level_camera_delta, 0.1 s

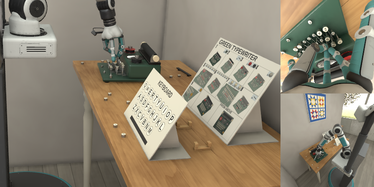R -81 495 1985, 26 96 6, 93 -26 24, 5, tips 0 -10 147, 112 -36 130, 7 8 147, -7 8 147, -112 -36 130. Base. Camera 580, 2 33 94, 100 -7 0

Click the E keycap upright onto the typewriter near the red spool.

R500501499500493500499t500500500i501500499m499500500r502500501l499500499 B500500500
